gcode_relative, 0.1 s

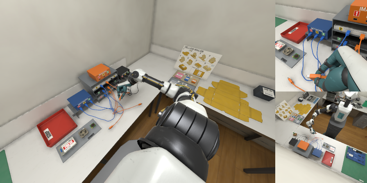R 418 -309 209, -20 60 -77, 96 27 -4, 0, tips 13 34 124, 17 52 126, 6 45 63, -10 42 56, -22 42 51. Base. Head -50 48. Camera 41 -66 748, 43 -51 -75, -77 -64 0

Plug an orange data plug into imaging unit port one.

G91 G1 X-2.0 Y-0.5 Z0.7 A0.1 B-0.2 C0.0 S0.0
M100 (base) 7.5 3.8 0.4
